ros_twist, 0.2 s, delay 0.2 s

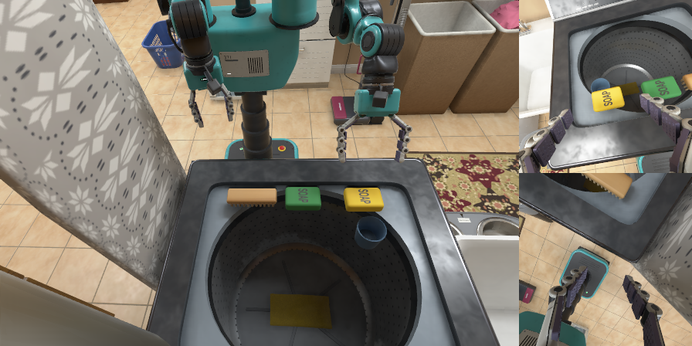R 465 -45 138, 0 0 -100, 29 -96 0, 70. L 614 344 123, 57 0 -82, 0 -100 0, 116. Camera 1040 142 629, -61 -9 -79, -5 100 -7

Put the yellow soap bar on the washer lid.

right_twist: {linear: {x: 0.000, y: 0.000, z: 0.000}, angular: {x: 0.00, y: 0.00, z: 0.00}}
right_gripper: {position: 0.070}
left_twist: {linear: {x: -0.017, y: 0.001, z: 0.010}, angular: {x: 0.00, y: 0.00, z: 0.00}}
left_gripper: {position: 0.116}
